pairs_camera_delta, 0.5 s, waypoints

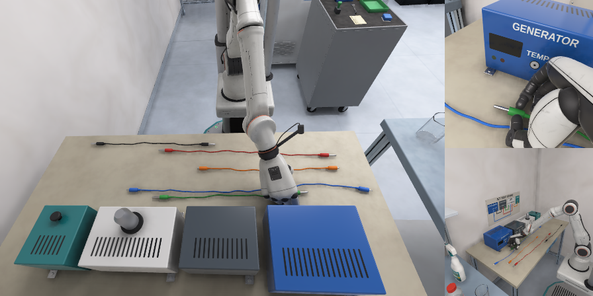R 256 168 742, 48 51 71, 0 81 -58, 4, tips 24 45 154, 26 79 156, 9 62 98, -14 58 87, -30 57 79. Base. Camera 1564, -6 -58 -81

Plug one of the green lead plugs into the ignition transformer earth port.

position x=-1 y=+1 z=+3 rotation rx=+0.1 ry=-5.6 rz=+4.1 grip=+8 thumb thumb_x=+0 thumb_y=-3 thumb_z=+0 index index_x=-2 index_y=+12 index_z=+0 middle middle_x=-1 middle_y=+1 middle_z=+7 ring ring_x=+0 ring_y=+0 ring_z=+6 little little_x=+0 little_y=-1 little_z=+5 | base forward=+0 left=+0 turn_left=+0.0
